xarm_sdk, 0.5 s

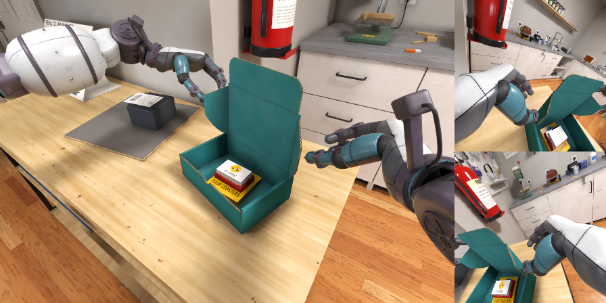R 669 -202 178, 31 76 -57, 92 -38 0, 40, tips 22 28 154, 30 88 154, 6 88 154. L 798 114 176, -31 -75 -58, -92 38 0, 41, tips 22 -27 153, 30 -89 154, 6 -88 154. Base. Camera 298 -212 441, 68 39 -62, 47 -88 -3
right.set_servo_cartesian([668.8, -202.4, 178.2, -179.8, -55.4, 67.4])
right.set_gripper_position(285)
right.move_thumb(21.6, 27.8, 153.5)
right.move_index(29.9, 88.4, 154.5)
right.move_middle(5.5, 88.0, 154.4)
left.set_servo_cartesian([798.0, 113.9, 176.5, 179.8, -54.7, -112.4])
left.set_gripper_position(291)
left.move_thumb(21.6, -27.2, 152.8)
left.move_index(29.9, -88.5, 154.3)
left.move_middle(6.0, -88.1, 154.3)
base.move(0.0, 0.0, 0.0)

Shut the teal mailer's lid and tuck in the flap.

right.set_servo_cartesian([672.4, -170.4, 178.3, -180.3, -55.0, 67.9])
right.move_thumb(21.5, 27.0, 153.3)
right.move_index(30.0, 87.8, 154.6)
left.set_servo_cartesian([780.3, 88.5, 175.6, 179.9, -54.7, -112.3])
left.set_gripper_position(290)
left.move_thumb(21.5, -27.3, 152.8)
left.move_index(30.0, -88.8, 154.2)
